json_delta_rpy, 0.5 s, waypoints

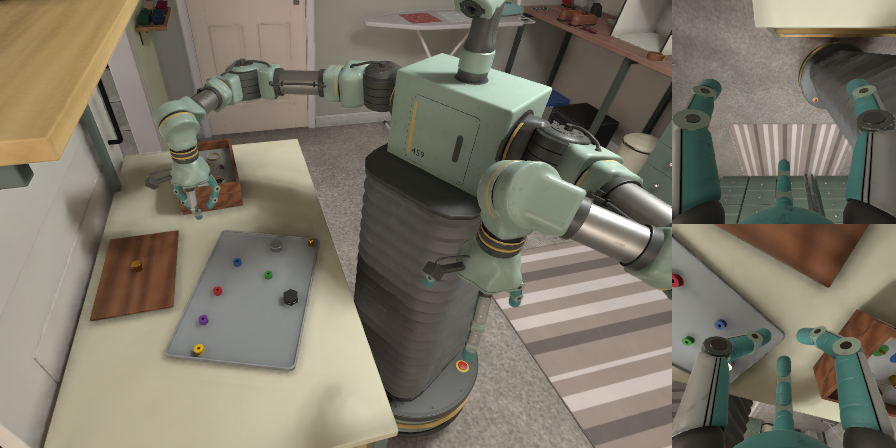R 498 -407 118, 0 1 -100, -57 -82 0, 35, tips 0 -25 147, 22 13 147, -22 13 147. L 363 269 240, 0 0 -100, 0 -100 0, 142, tips 0 82 147, 71 -41 147, -71 -41 147. Base. Camera 802 389 764, -53 -53 -66, -72 69 3

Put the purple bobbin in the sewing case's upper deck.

{"right": {"position": {"x": 112.2, "y": 178.7, "z": -6.7}, "rotation": {"roll": -0.6, "pitch": -0.2, "yaw": -8.7}, "grip": 0.25, "thumb": {"thumb_x": 0.0, "thumb_y": -0.2, "thumb_z": 0.1}, "index": {"index_x": 0.4, "index_y": 0.1, "index_z": 0.1}, "middle": {"middle_x": -0.3, "middle_y": 0.3, "middle_z": 0.1}}, "left": {"position": {"x": 0.0, "y": 0.9, "z": -0.2}, "rotation": {"roll": -0.1, "pitch": -0.1, "yaw": 0.0}}, "base": {"forward": -0.1, "left": 0.0, "turn_left": 0.0}}
